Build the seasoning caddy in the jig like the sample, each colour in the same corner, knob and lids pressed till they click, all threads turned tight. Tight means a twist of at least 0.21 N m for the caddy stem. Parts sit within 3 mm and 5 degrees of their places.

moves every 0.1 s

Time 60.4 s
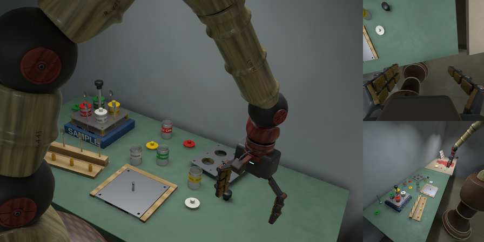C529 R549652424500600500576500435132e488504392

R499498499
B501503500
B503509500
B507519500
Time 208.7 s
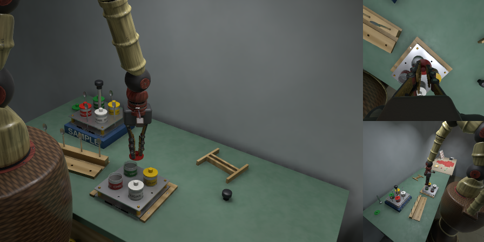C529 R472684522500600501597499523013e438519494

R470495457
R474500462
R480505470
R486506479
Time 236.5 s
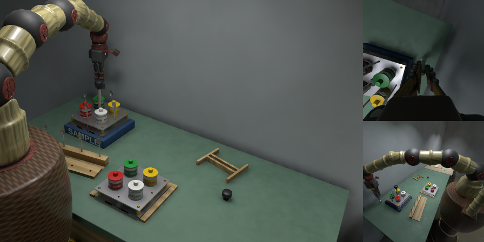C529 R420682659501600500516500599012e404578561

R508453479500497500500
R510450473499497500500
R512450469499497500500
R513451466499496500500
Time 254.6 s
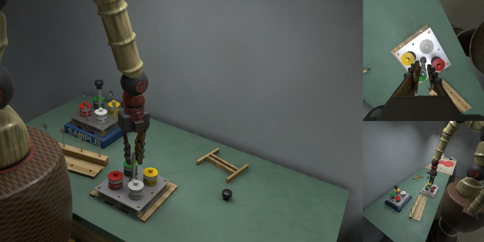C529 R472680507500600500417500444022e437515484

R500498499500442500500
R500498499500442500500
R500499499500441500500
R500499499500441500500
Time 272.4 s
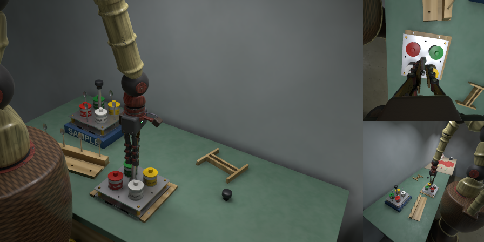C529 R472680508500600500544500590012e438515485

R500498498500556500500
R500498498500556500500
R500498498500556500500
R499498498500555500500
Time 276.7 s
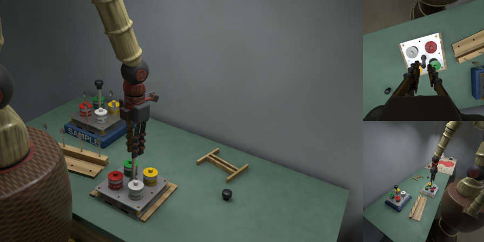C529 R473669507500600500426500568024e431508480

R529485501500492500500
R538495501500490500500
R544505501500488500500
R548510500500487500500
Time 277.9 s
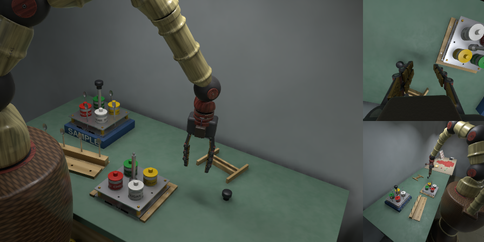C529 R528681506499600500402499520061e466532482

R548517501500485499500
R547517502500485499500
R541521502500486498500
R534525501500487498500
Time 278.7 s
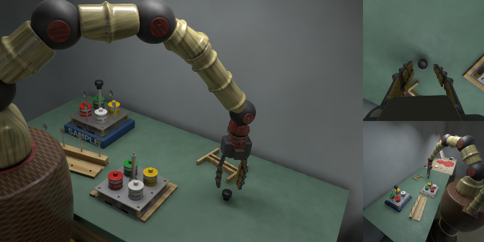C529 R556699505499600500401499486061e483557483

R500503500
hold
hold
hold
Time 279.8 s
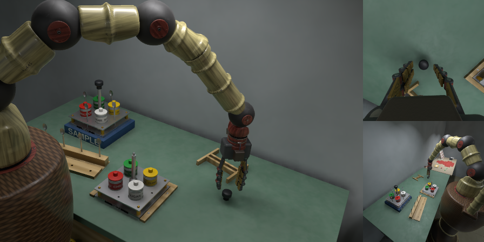C529 R556700506500600500401500485061e483558483

R499498500
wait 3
R498505501
R498511501
R498515501
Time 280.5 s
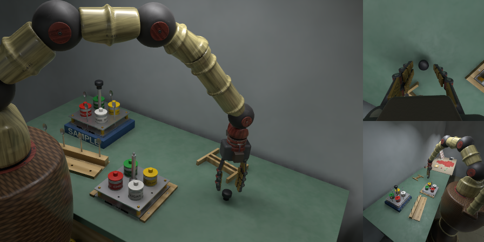C529 R556703506500600500401500485061e484560483

R499513501
R498511501
R498507500501500500460
R498504500501500500460
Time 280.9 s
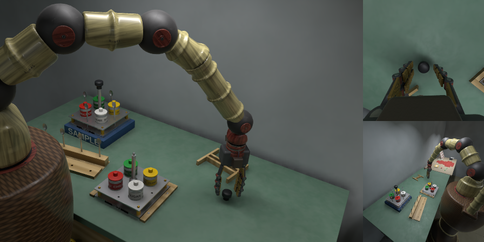C529 R556708506500600500401500485061e485564484

R498502500500500500460
R499500500
R499498500500500500460
R499498500500500500464
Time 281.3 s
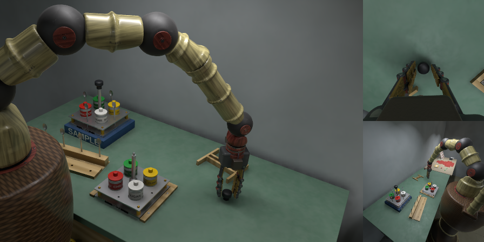C529 R556709506500600500401500484046e485565484

hold
hold
hold
hold
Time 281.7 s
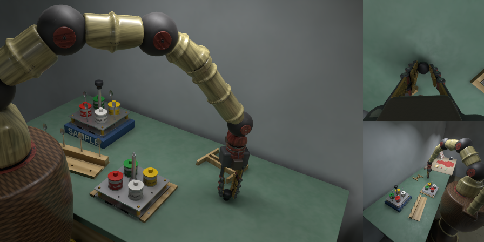C529 R556709506500600500401500484034e486565484

R499488499
R497478499
R491468500500497499500
R480467499500494500500
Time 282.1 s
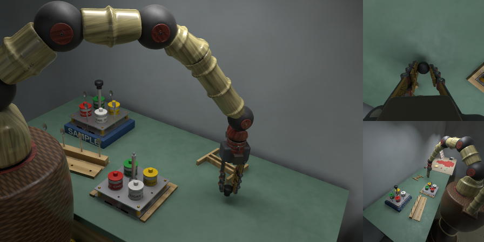C529 R555703506500600500401500483033e483559483

R471465499500491500500
R464465498500488501500
R457467498500485501500
R453469498499484501500
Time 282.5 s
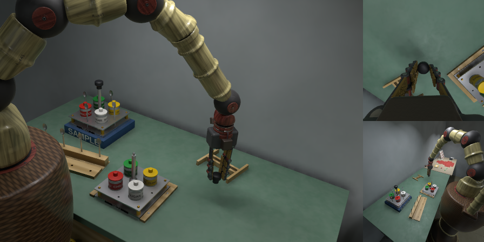C529 R542689507501600501405501467033e474542483

R450471497499484501500
R450471498500483501500
R450472497500483501500
R451471498499483501500
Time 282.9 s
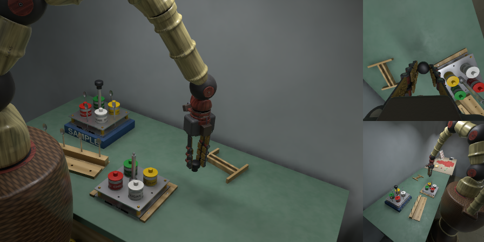C529 R522678507501600501416501446033e460526482

R450471498499484501500
R450471498500484501500
R450471498500483501500
R450471497500483501500
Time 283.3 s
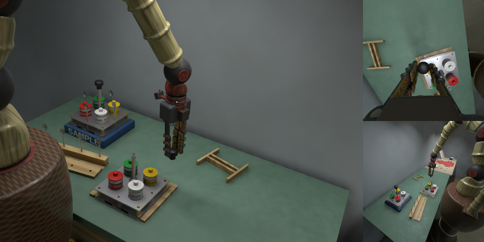C529 R502667507501600500430501428033e444513479

R450470498499483501500
R451472498499483502500
R455479498499483502500
R461487498500484501500
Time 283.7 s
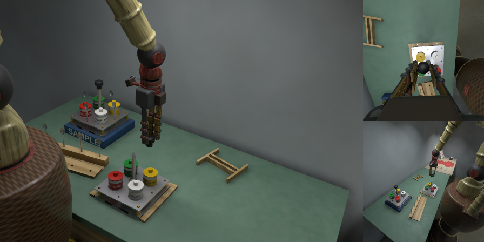C529 R482656507501600500449500414033e428503475

R470494498500486501500
R478498499500489501500
R487501499500493501500
R493502499500496501500
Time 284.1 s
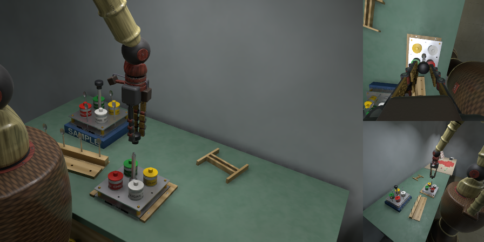C529 R472655508501600500464500407033e422501474

R497501499500498501500
hold
hold
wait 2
R500498498
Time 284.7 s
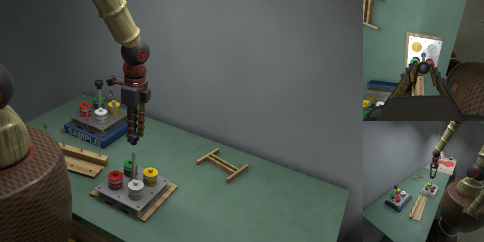C529 R472656508500600500466500406033e422501474

hold
hold
hold
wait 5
R499506499
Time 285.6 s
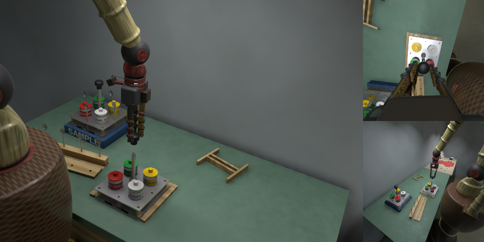C529 R472656507500600500466500406033e422501474

R499514499
R499517499
R500514499
R499511498
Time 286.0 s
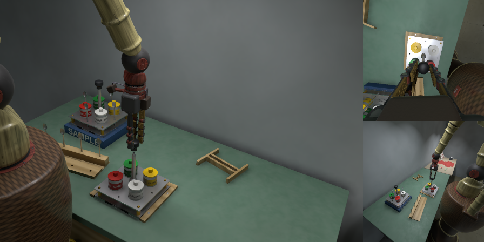C529 R472663507499600500466499406033e426504477

R499508498
R499506499
R499505499
R499506499
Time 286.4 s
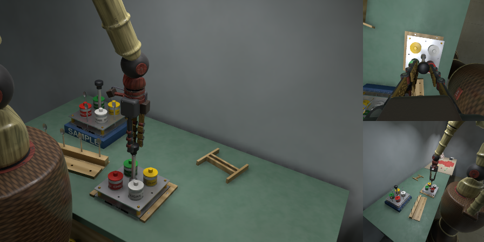C529 R472666507500600500466500406033e428506478

R499506499
R499507498
R498507498500500500500
R497509497
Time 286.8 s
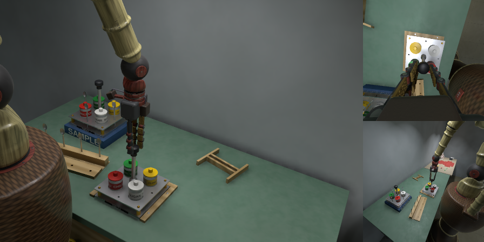C529 R472667507500600500465500406033e429507479

R497512497
R497514497
R496515497
R496515496
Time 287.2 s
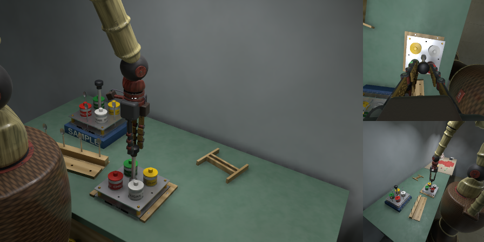C529 R472668507501600500465500406033e430507480

hold
R497510497
R497506497
R498502498
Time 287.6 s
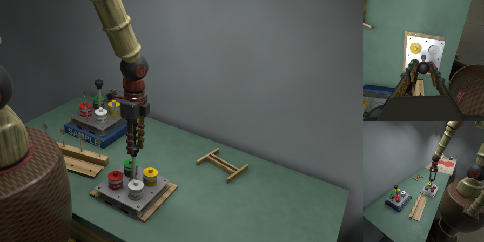C529 R472668507501600500466500406033e430507480

R499498498
R499497499
R499496499
hold
hold
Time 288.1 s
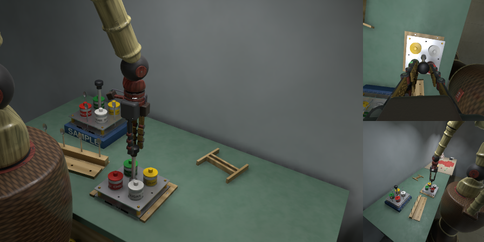C529 R472668507500600500466500406033e429507479

R499496499500500500514
hold
hold
hold
hold
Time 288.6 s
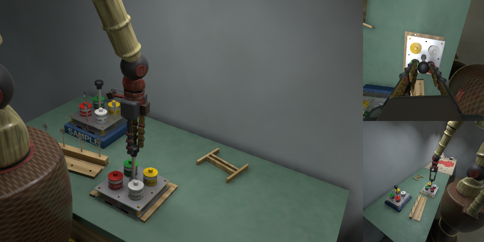C529 R472667507501600500466500406042e429506479

hold
hold
hold
R499495499
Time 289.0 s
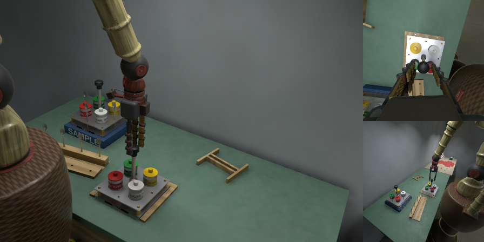C529 R472667507500600500466500406047e429507479

R499489498
R496485502
R490484508
R483487516500500500479
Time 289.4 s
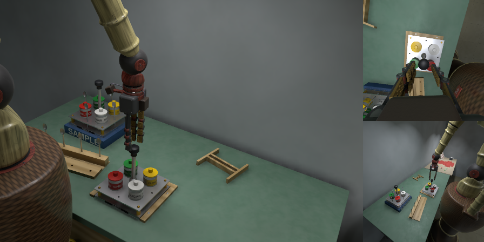C529 R470662509500600500465500406047e425504478

R477491523
R472499528
R468505532
R466511533
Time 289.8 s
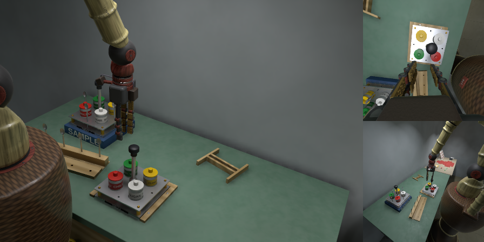C529 R460661520501600499465500406036e420504483

R465513534
R466515533
R466515533
R468518531
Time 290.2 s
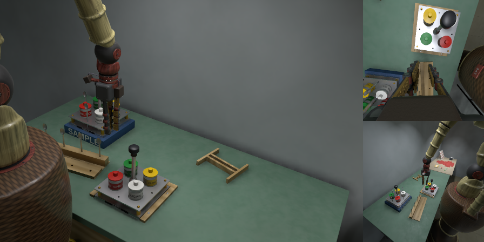C529 R448668535501600499465499406026e417508493

R471521528
R477522522
R483519516
R489515510
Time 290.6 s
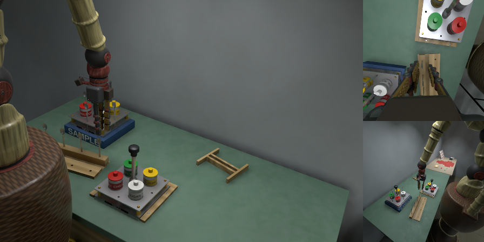C529 R438676546501600499466499406026e415514504

R494510505
R497506502
hold
hold
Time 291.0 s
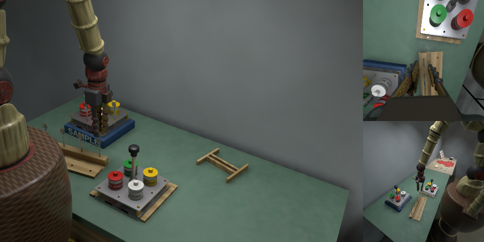C529 R437680548501600500465500406026e416516507

hold
hold
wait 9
R500506498
R500513498
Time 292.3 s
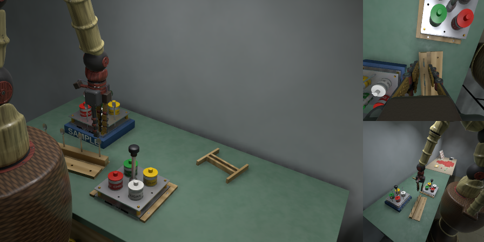C529 R437680548501600500465500406027e416517508

R500516498
R500514500
R499511499
R499509498500500500474
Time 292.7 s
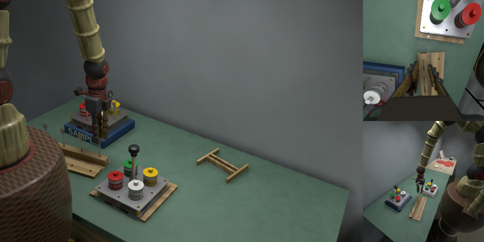C529 R436687548500600500465500406026e418522512

R500505498
R500503498
hold
hold
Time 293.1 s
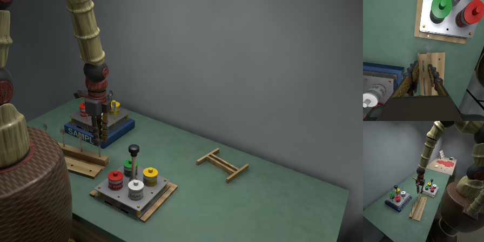C529 R436689548500600500465500406025e418523513

hold
hold
hold
hold
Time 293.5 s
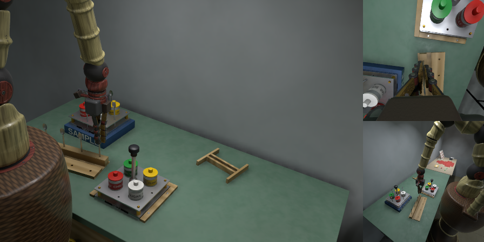C529 R436689548500600500465500406005e418523513

R500491499
R500483498
R500472499
R501466497
